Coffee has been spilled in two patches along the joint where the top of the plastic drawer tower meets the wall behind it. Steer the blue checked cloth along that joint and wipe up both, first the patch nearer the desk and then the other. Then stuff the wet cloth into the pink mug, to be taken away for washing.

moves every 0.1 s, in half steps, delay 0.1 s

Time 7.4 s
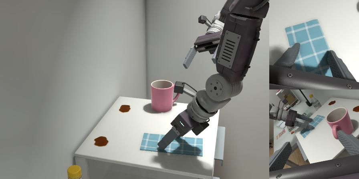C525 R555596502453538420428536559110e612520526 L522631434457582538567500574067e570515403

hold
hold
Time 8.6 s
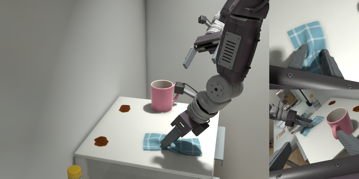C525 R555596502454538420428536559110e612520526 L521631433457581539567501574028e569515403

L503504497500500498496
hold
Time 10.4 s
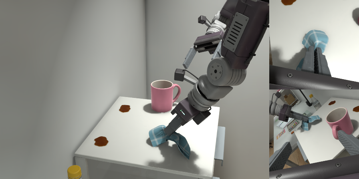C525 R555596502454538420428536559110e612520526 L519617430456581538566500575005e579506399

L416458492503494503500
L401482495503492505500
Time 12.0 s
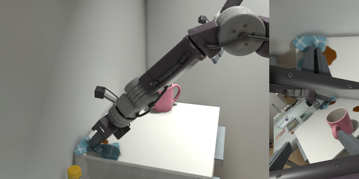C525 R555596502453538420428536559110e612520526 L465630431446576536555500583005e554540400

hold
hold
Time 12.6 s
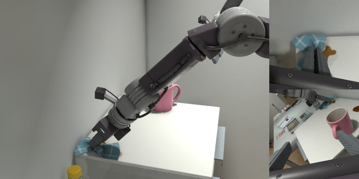C525 R555596502454538420428536559110e612520526 L466631431446576536555500583005e554541400

hold
hold
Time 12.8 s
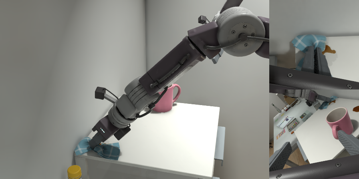C525 R555596502454538420428536559110e612520526 L466631431446576536555500583005e554541400

hold
L501500504
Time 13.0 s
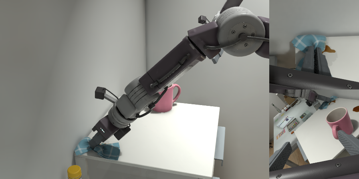C525 R555596502454538420428536559110e612520526 L466631431446576536555500583005e554541400

L499502515500502500500
L502502526500504500500
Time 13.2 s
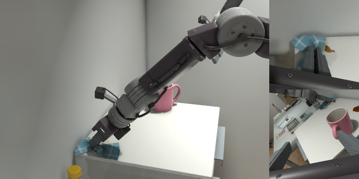C525 R555596502454538420428536559110e612520526 L465631432446576536556500583005e554542401

L506502538500506500500
L510502545500508500500
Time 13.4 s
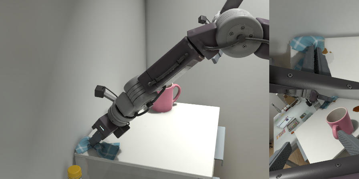C525 R555596502454538420428536559110e612520526 L466631436447576537557500582005e554542403

L514504546502510500500
L520504547502510500500
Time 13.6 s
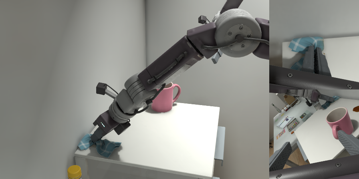C525 R555596502454538420428536559110e612520526 L466631440448576538559500581005e554542404

L524504544500508500500
L525504538500508498500
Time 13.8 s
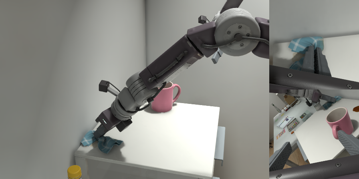C525 R555596502454538420428536559110e612520526 L469631446449576540562501578005e554542407

L524504527
L523506511499504496500
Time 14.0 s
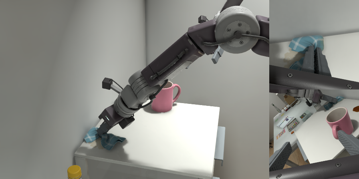C525 R555596502454538420428536559110e612520526 L471631449450576541564500577005e555541408

L522506489499500496500
L520506471499498496500
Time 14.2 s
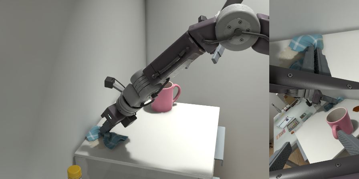C525 R555596502454538420428536559110e612520526 L472631449451577541564500577005e555541409

L515506456499494496500
L505506450497492497500
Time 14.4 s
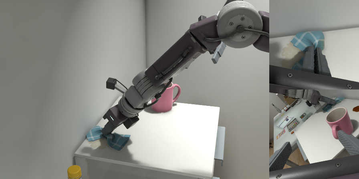C525 R555596503453538420428536559110e612520526 L474631445451577540563500578005e556538407

L496506446498490498500
L488506447500490498500
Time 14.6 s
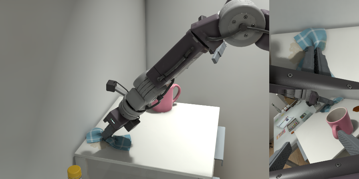C525 R555596502454538420428536559110e612520526 L473631440450578538560500580005e556537405

L483506452500492500500
L479506460500492500500
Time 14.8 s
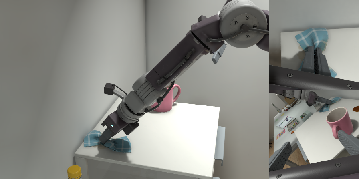C525 R555596502454538420428536559110e612520526 L471631435449577537558499581005e555538402

L475506471
L479504486500496502500
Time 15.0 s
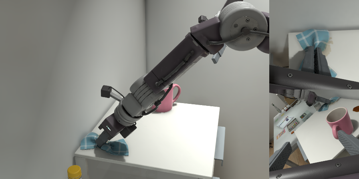C525 R555596502453538420428536559110e612520526 L469631432448578536557499582005e554539401

L487504505500500502500
L497504523500504502500
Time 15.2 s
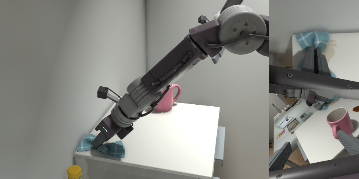C525 R555596502454538420428536559110e612520526 L467631432447577536556500583005e554541401

L504504538500506502500
L511504549500508502500
